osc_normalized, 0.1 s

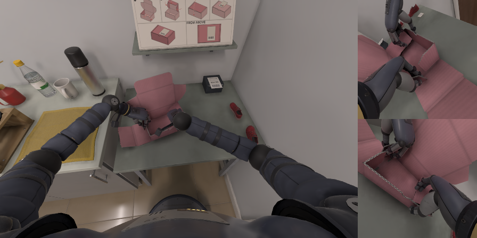R 527 -6 68, 14 -14 -98, 91 40 7, 52, tips 14 14 124, 23 80 125, 6 82 126, -10 40 66, -21 39 59. L 546 170 39, 4 -1 -100, -10 100 -1, 0, tips 13 -38 123, 23 -48 125, 5 -50 123, -10 -43 54, -22 -42 51. Base. Head -3 54. Camera 116 -5 672, 59 -3 -81, -5 -100 0

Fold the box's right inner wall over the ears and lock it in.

[0.014, 0.008, 0.002, 0.018, -0.011, -0.010, -0.08, 0.000, 0.000, 0.000, 0.000, 0.000, 0.000, 0.000, 0.000, 0.000, 0.000, 0.000, 0.000, 0.000, 0.000, 0.000, 0.000, -0.002, -0.007, 0.000, 0.000, 0.000, 1.00, 0.000, 0.000, 0.000, 0.000, 0.000, 0.000, 0.000, 0.000, 0.000, 0.000, 0.000, 0.000, 0.000, 0.000, 0.000, 0.000, 0.000, 0.000, 0.000, 0.000]
